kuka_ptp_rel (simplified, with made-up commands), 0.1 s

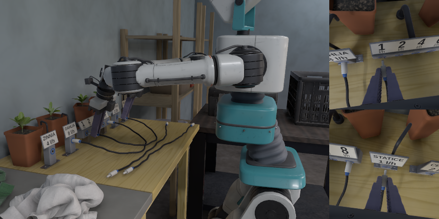R joints 82 38 -87 84 -110 73 -132, 617 -212 59, 35 2 -94, 0 -100 -2, 12. L joints 85 20 -92 76 -108 70 -119, 616 64 58, 34 -10 -93, 0 -99 11, 12. Torso joints 328. Base. Camera 28 1024 413, 29 -93 -23, -95 -30 1

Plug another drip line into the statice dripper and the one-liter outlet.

R: PTP_REL {A1 0.03, A2 -0.40, A3 0.04, A4 -0.79, A5 0.11, A6 -0.09, A7 -0.41}
R: GRIP(0.0)
L: PTP_REL {A1 0.01, A2 -0.45, A3 0.09, A4 -1.03, A5 0.20, A6 -0.10, A7 -0.62}
L: GRIP(0.0)
